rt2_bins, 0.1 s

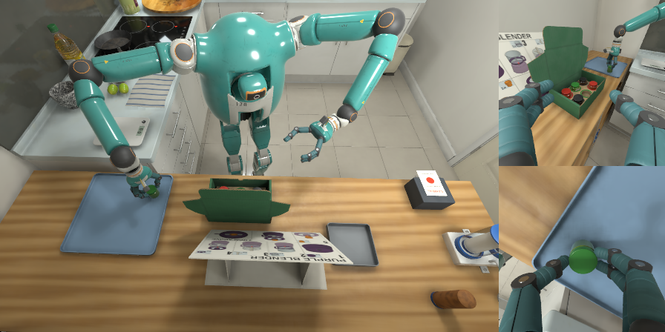R 369 -485 53, -1 0 -100, 44 -90 0, 36, tips 0 -26 145, 12 26 146, -12 27 146. L 429 95 218, 30 -93 -21, -95 -30 1, 84, tips 0 51 145, 12 -50 146, -12 -50 147. Base. Camera 872 -180 882, -52 12 -85, 24 97 -1

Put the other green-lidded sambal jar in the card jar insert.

0 128 128 128 128 128 128 216 128 128 128 128 128 128 128 128 128 128 128 128 128 128 128 86 128 128 128 128 128 128 128 128 128 128 128 128
